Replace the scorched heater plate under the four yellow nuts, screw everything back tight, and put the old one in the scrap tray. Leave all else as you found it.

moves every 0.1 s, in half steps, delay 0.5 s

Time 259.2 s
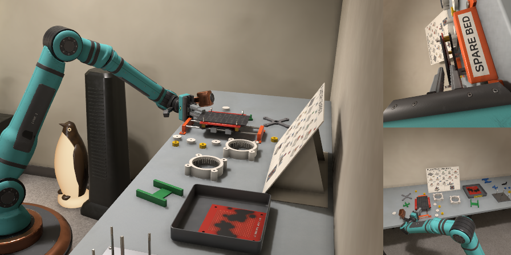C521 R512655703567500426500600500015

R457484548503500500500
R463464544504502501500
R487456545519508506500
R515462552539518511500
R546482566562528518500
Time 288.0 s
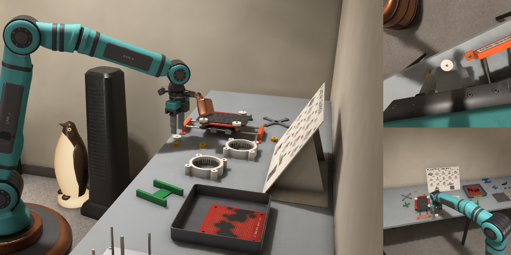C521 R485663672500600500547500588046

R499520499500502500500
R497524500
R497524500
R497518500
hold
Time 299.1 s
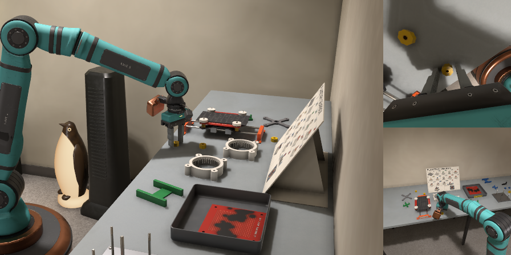C521 R484670657499600500431500427040

hold
hold
R499496501500500500494
hold
hold
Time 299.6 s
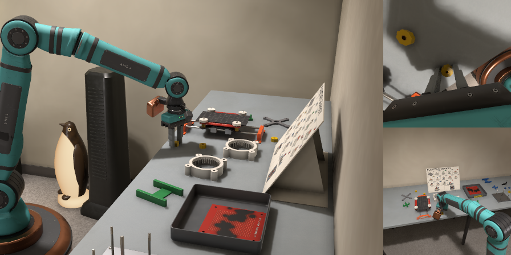C521 R484671657499600500431500427025

hold
R499482499
R499460499
R497426500499496499500
R499402501499490499500
R503388508500480500500
R511392521500470500500
R531418549500464500500
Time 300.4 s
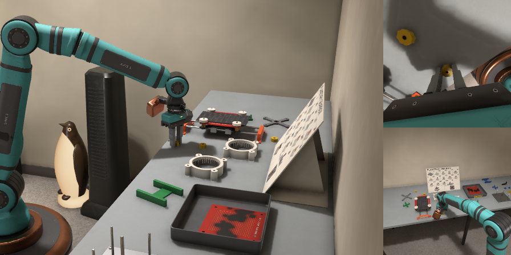C521 R484670657499600500431499427024

R549452580500460500500
R565480604500460500500
R573494617500458500500
R574496618501460499500
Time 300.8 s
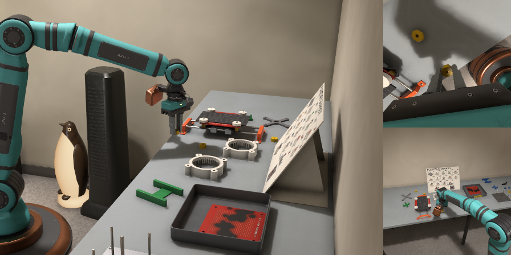C521 R485656657500600500435500424024

R574498618501460499500
R574498618501460499500
R576500619500460500500
R574498618500460500500
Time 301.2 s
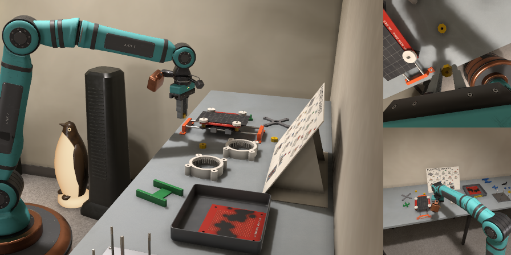C521 R492646668500600500454499411024

R572500614500462500500
R559506593501468499500
R543512569501476499500
R523516537
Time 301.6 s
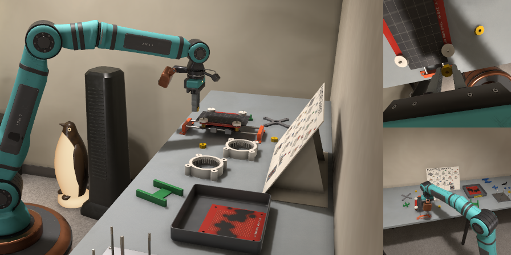C521 R505645688500600500476499403024

R508514515
R500510503
hold
hold
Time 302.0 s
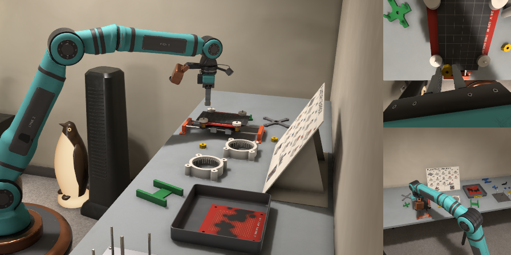C521 R517646708499600499498499400024

hold
hold
hold
R498498496
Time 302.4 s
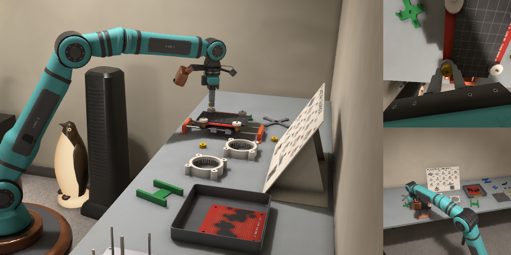C521 R520649713500600499504499400024

hold
hold
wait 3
R499498499
R499502499
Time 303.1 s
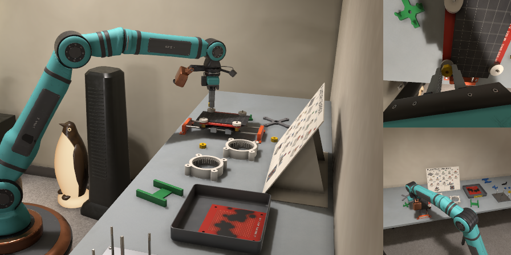C521 R520649712500600500504500400024

R499506499
R499508499
R499508499
R499506499
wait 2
R499500499500544500500
R499500499500590500500
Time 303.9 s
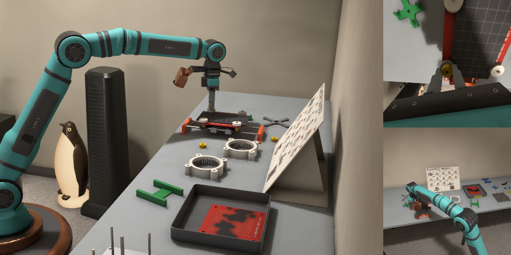C521 R520650712500600500504500400024

R499500499500628500500
R499500499500638500500
R499500499500640500500
R499500499500640500500
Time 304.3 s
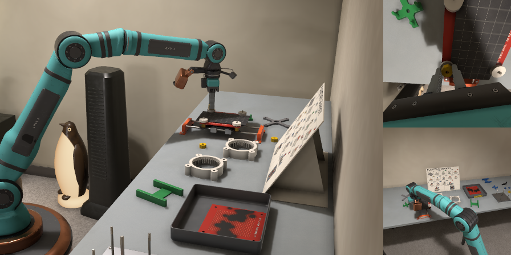C521 R520651712500600500504500400024

R499500499500640500500
R499500499500640500500
R499500499500640500500
R499500499500640500500
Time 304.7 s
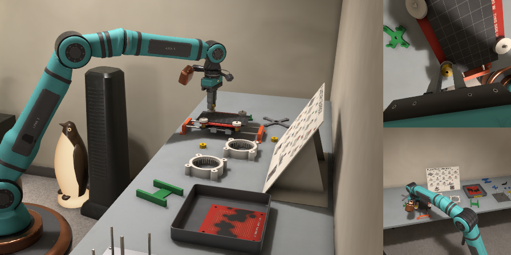C521 R520651712500600500447499415024

R499500499500640500500
R499500499500642500500
R499500499500642500500
R499500499500640500500
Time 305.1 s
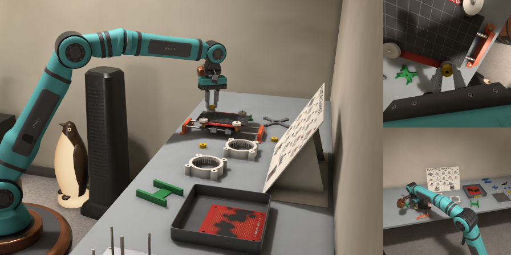C521 R520651712499600500402499481024

R499500499500640500500
R499500499500640500500
R499500499499640501500
R499500499499640501500
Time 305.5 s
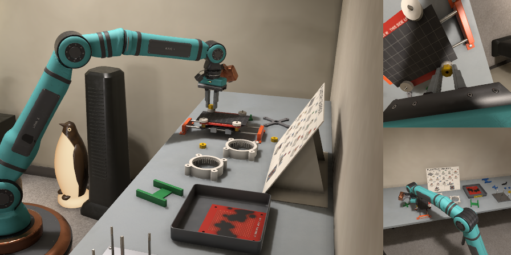C521 R520651712500600501419499559024

R499500499500640500500
R499500499500640500500
R499500499500640500500
R499500499500640500500
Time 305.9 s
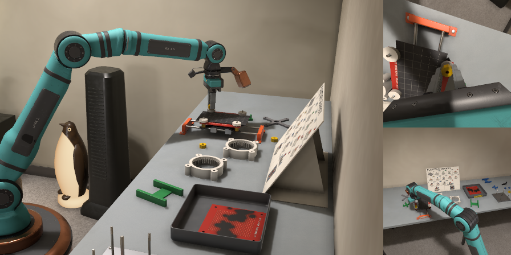C521 R520651712500600501489499599024

R499500499500640500500
R499500499500640500500
R499500499500640500500
R499500499501640501500
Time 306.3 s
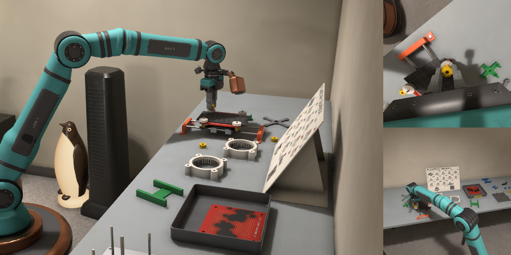C521 R520651712500600500565500576024

R499500499501638501500
R499500499501614501500
R499500499500580500500
R499498499500544500500
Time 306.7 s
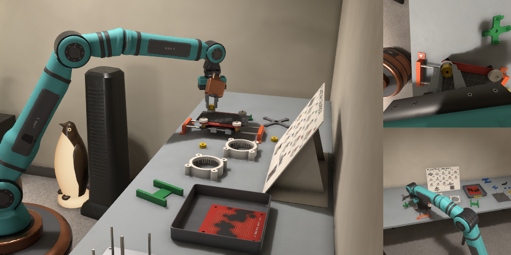C521 R520651712501600500600499504024

R499498499500520500510
R499496499
hold
hold
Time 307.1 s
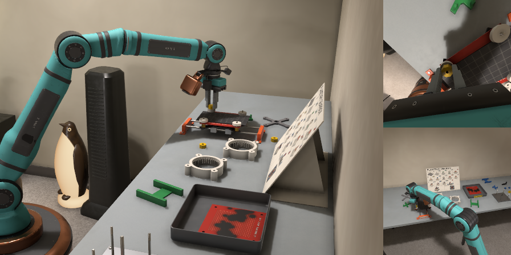C521 R520651712500600500573500432024

R499496499500498500500
R499496499500468500500
R499498499500424500500
R499498499501384499500
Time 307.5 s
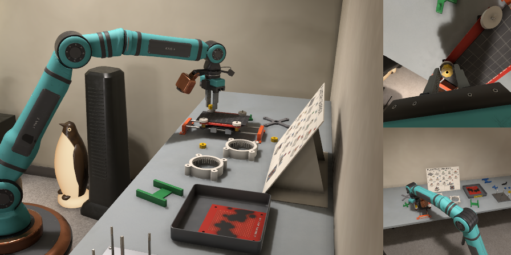C521 R520652712500600499558500419034

R499498499500368500500
R499496499500364500500
R497496500500364500500
R497496500500364500500
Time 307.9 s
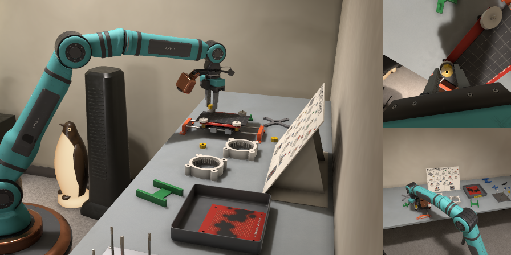C521 R520651712500600499561500421034

R499496499501364499500
R499498499501364499500
R499498499501364499500
R499498499500364500500
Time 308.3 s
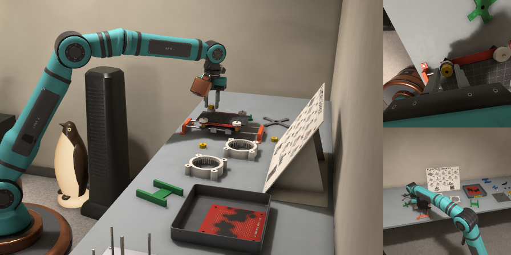C521 R520651712500600500598500479034

R499496499499364499500
R499498499500364500500
R499496499501364499500
R499496499501364499500
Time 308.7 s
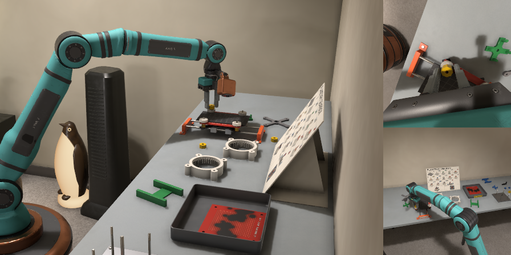C521 R520651712500600500583500556034

R499496499501364499500
R499498499500364500500
R499498499500364500500
R499498499501364501500
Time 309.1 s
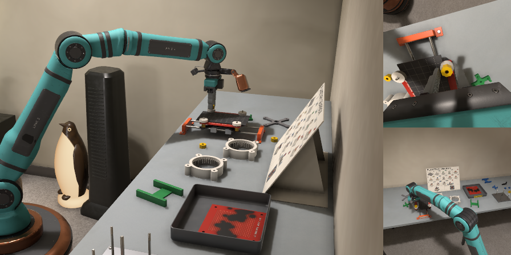C521 R520651712500600499516501599034

R497496497501364501500
R497496497501364501500
R499498499500364500500
R499498499500364500500
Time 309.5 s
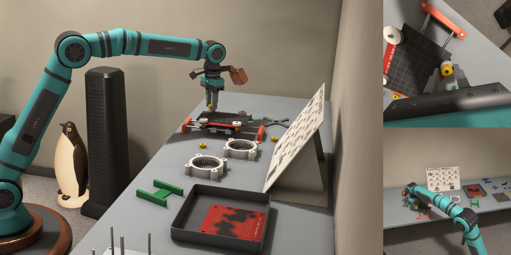C521 R520651712500600500440500580034

R499498499500364500500
R499496499500364500500
R499496499500364500500
R499498499500364500500
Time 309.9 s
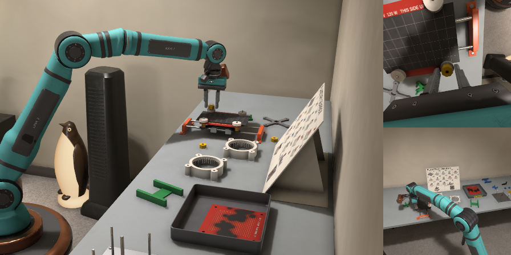C521 R520651712500600500401500512034

R499498499499384501500
R499498499499426501500
R499498499499468501485
hold
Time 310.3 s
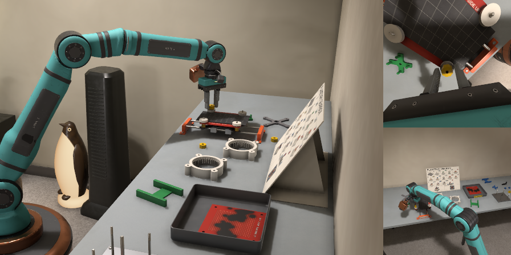C521 R520651712500600500422500437034

R499496499
hold
hold
R499496499500500500494
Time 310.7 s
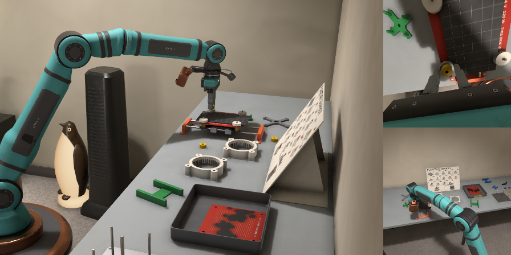C521 R520651712500600500481500402034

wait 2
R499496499501546499500
R499496499501592499500
R499496499501630499500
R499496499500638500500
R499496499500640500500
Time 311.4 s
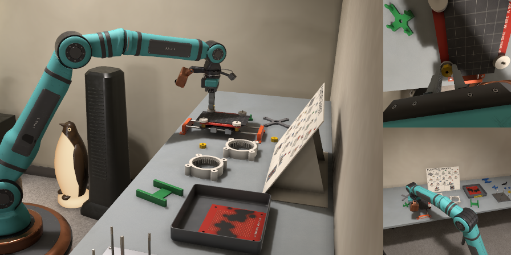C521 R520652712500600500484500401024

R499496499500642500500
R499496499500642500500
R499496499500642500500
R499496499499640499500
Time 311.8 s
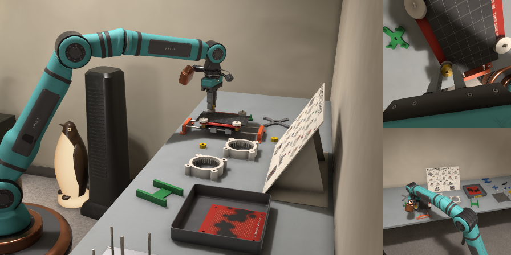C521 R520652712500600500446500416024

R499496499499640499500
R499496499500640500500
R499496499500640500500
R499496499500640500500
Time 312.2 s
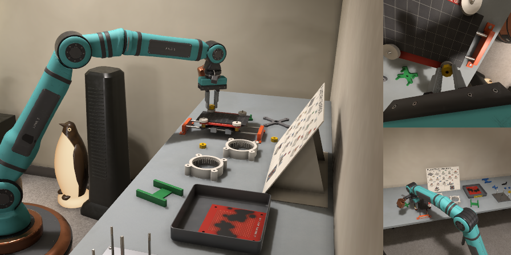C521 R520652712499600500401499484024

R499498499500640500500
R499498499500642500500
R499498499500642500500
R499498499500642500500
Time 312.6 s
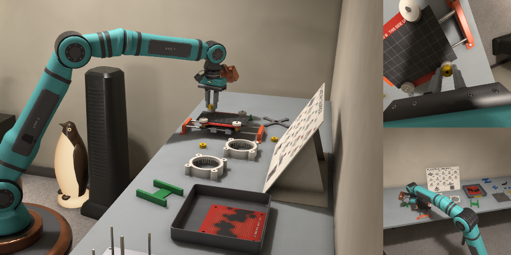C521 R520652712500600500421499562024

R499498499500640500500
R499498499500640500500
R499498499500640500500
R499498499500640500500
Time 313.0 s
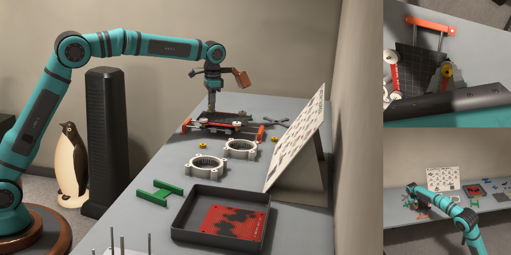C521 R520652712500600501492499600024

R499498499501640501500
R499498499501640501500
R499498499501642501500
R499498499500642500500
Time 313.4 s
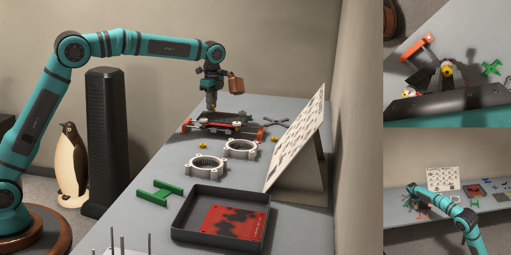C521 R520652712501600500569499573024

R499498499500636500500
R499498499500604500500
R499498499500568500500
R499498499500532500500
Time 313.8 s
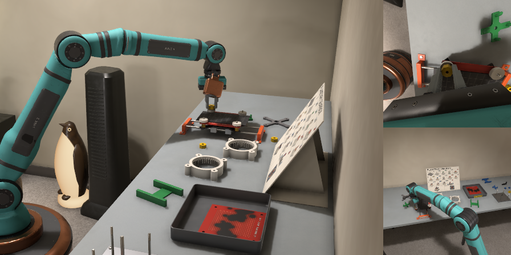C521 R520652712500600500600500498024

R499498499500514500510
hold
hold
hold
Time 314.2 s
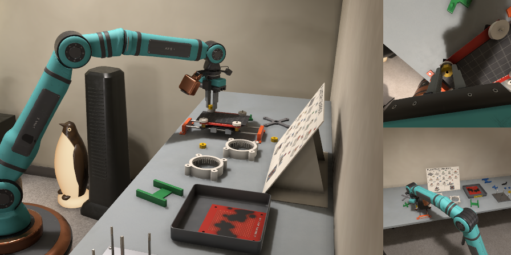C521 R520652712500600499569499428024

R499496499501492499500
R499496499500454500500
R499496499500412500500
R499496499500378500500
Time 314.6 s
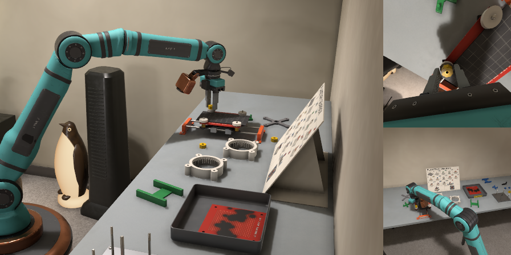C521 R520652712500600499558499418034

R499498499500366500500
R499496499500364500500
R497498500500364500500
R497498500500364500500
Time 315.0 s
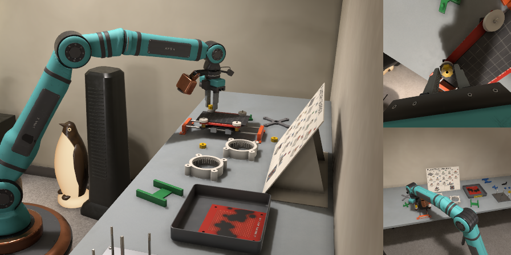C521 R520652712500600499568499427034

R499498499500364500500
R499496499500364500500
R499496499501364499500
R499496499501364499500
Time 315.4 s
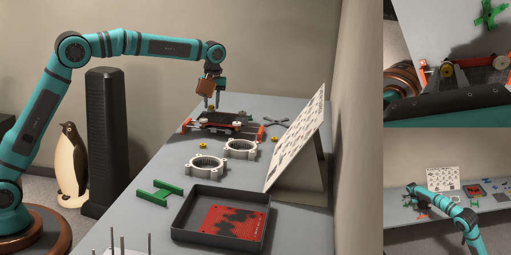C521 R520652712500600500600500495034

R499496499501364499500
R499498499500364500500
R499498499500364500500
R499498499500364500500
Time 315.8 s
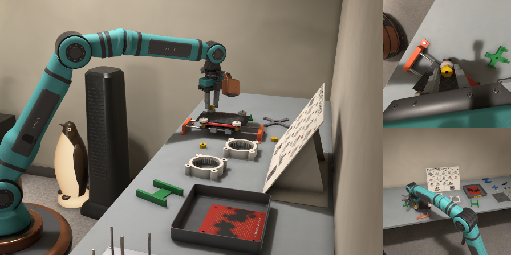C521 R520652712499600500573501569034

R499496499501364499500
R499496499501364499500
R499496499501364501500
R497498497501364501500
